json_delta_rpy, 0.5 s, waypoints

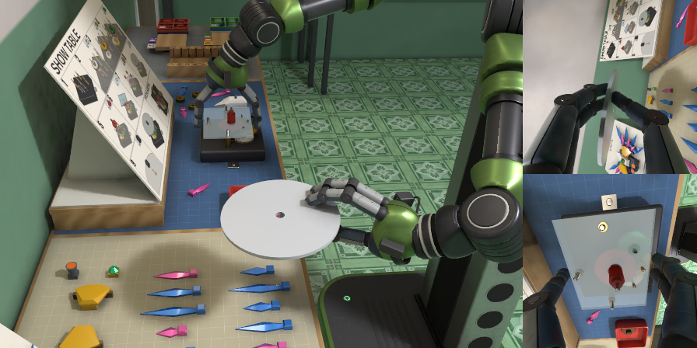R 495 -128 63, 0 0 -100, -100 1 0, 115, tips 0 -67 145, 12 66 146, -12 65 147. L 384 336 177, 88 -45 17, 15 -8 -98, 0, tips 0 9 144, 12 -7 146, -12 -6 146. Base. Camera 528 928 625, -9 -83 -56, -100 9 2

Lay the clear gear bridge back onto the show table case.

{"right": {"position": {"x": 0.9, "y": -2.4, "z": 38.7}, "rotation": {"roll": 0.0, "pitch": 0.0, "yaw": -2.0}, "grip": 0.73, "thumb": {"thumb_x": 0.0, "thumb_y": 12.4, "thumb_z": 0.0}, "index": {"index_x": 0.0, "index_y": -12.5, "index_z": 0.0}, "middle": {"middle_x": 0.0, "middle_y": -11.2, "middle_z": 0.0}}, "left": {"position": {"x": -0.1, "y": -0.1, "z": 0.4}, "rotation": {"roll": 0.1, "pitch": -0.1, "yaw": 0.0}, "thumb": {"thumb_x": 0.0, "thumb_y": -25.1, "thumb_z": -14.1}, "index": {"index_x": 0.0, "index_y": 26.0, "index_z": -15.1}, "middle": {"middle_x": 0.0, "middle_y": 23.1, "middle_z": -13.1}}, "base": {"forward": 0.2, "left": -0.2, "turn_left": 0.0}}
